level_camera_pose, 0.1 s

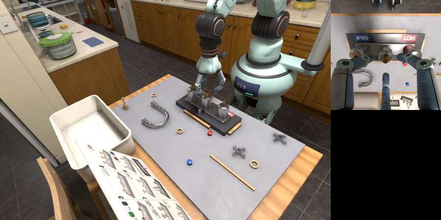R 127 454 633, 0 100 0, 16 0 -99, 58, tips 0 -37 146, 32 18 147, -32 18 147. Base. Camera 1472, -8 66 75, 99 12 0
R532614408500600500516500401058t500500500i500500500m500500500 B500500500

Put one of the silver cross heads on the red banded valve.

R535611406500600500520500402046t500510500i496498500m504498500
